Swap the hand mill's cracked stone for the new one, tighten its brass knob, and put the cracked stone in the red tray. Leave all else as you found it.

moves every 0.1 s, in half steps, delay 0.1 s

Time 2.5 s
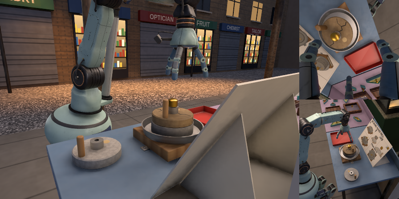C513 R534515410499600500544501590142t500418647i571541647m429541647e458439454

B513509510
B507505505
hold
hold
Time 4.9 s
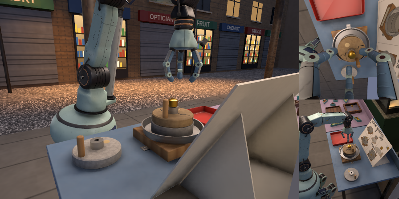C513 R529517401500600500485500401059t500460647i532518647m468518647e463438455

R485506485500606500500t500506499i493496498m507496498
R485506485500606500500t500517496i485491494m515491494
R485506485500606500500t500495503i514508505m486508505
R487508487500604500500
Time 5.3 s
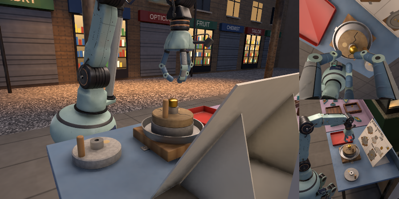C513 R526518398500600500418500442028t500473644i517510642m483510642e462438455

R487510489500604500500
R489512491500606502500
R493510493500602502500
R498508496500588500500
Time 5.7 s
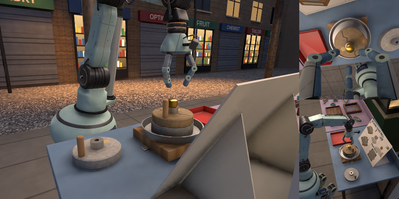C513 R523520395500600500402500518055t500465647i531518647m469517647e462438454

R500506498500568500500
R500504500500540500500
hold
hold
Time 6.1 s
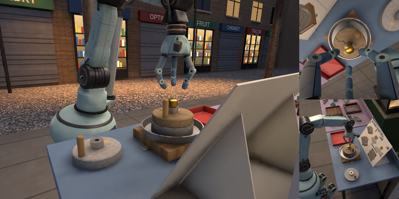C513 R523521395500600500417500556056t500465647i531518647m469518647e462438454

hold
R498514500t500506500i496498500m505498500
R498528500
R500540500t500506500i496498500
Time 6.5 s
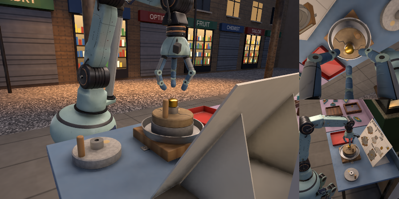C513 R523523395500600500417500556052t500467647i530517647m470517647e462438454

R500546500t500506500i496497500m504497500
R500542500t500506500i496497500m504497500
R500532500t500506500i496497500m504497500
R500522500t500506500i495498500m505497500
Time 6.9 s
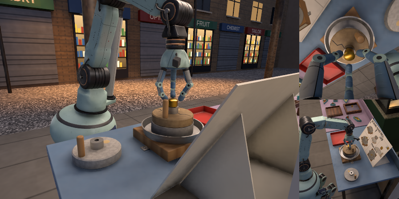C513 R523532395500600500417500556039t500475647i525514647m475514647e464439452

R500512500t500506500i495498500m505498500
R500506500t500506500i495498500m505498500
Rt500500499i496497500m505497500
Ri500499500m502499500
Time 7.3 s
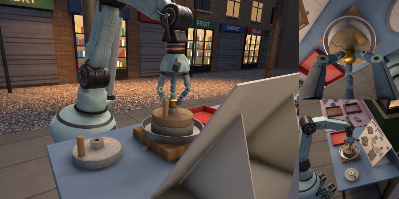C513 R523535395500600500417500556029t500479648i521512647m480512647e465439451

Rt500509496i491495496m508495496
Rt500518493i483491491m516491491
Rt500520492i480489489m519489489
Rt500516493i483490491m516491491
Rt500517492i481488489m518489489
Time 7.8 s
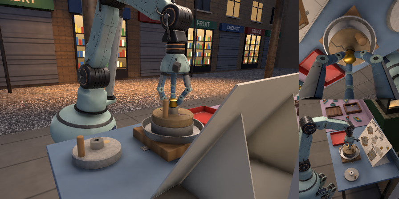C513 R523535395500600500417500556026t500481647i519511646m482511646e465439451

Rt500519491i479487488m520488488
Rt500520490i478486487m521487487
hold
R498500500500492500500
R498500500500482500500
R498500500500480500500
R498500502500478500500
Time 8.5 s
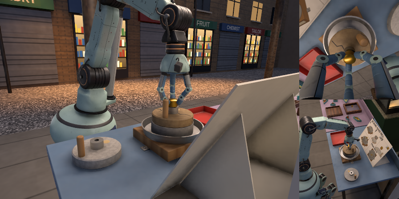C513 R523535395500600500413500549025t500481647i518512646m481509646e465439451

R500500502500476502500i481485488m524490487
R500500502500476502500
R498500502500474500500i483482488m525492487
R498500502500470500500
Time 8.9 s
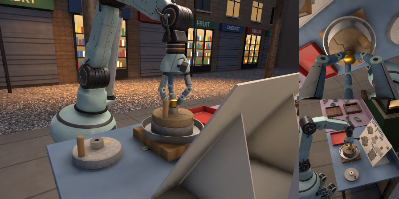C513 R523535395500600500406500534026t500481647i516514646m480507646e465439451

R498500502500466500500i484480488m526494487
R498498500500464500500i484478488m526496487
R498498500500460500500
R498500500500454500500i486476487m527499487
